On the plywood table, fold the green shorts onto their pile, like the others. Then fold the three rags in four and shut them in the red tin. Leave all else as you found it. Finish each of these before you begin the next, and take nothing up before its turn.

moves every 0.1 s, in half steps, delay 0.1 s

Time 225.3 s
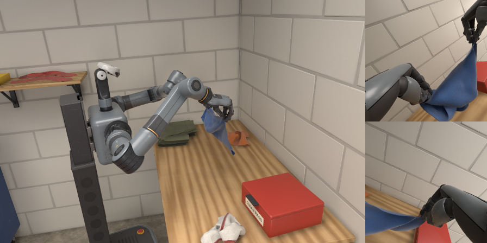C522 R537612532519594527598479507000t514542623i523547624m506551626r487547621e442624474 L526620594534591478408537513000t515458623i524450624m506443625r487443622e448625681

Lt502527501i502476501m500485499r499486499
Lt500520501i502483500m500486500r499491498
Lt500507500i501494499m500493500r499494499
hold
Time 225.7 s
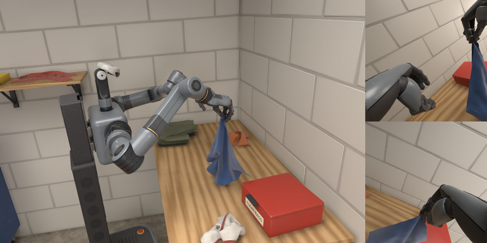C522 R537612532519594527598479507000t514542623i523547624m506551626r487547621e442624474 L526620594534591478408537513040t517483624i526425625m506426625r485427621e448625681

Lt500499500
hold
hold
hold
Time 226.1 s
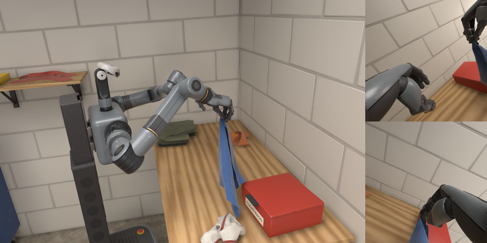C522 R537612532519594527598479507000t514542623i523547624m506551626r487547621e442624474 L526620594534591478408537513040t517482624i526425624m506425625r485425621e448625681

hold
hold
hold
hold
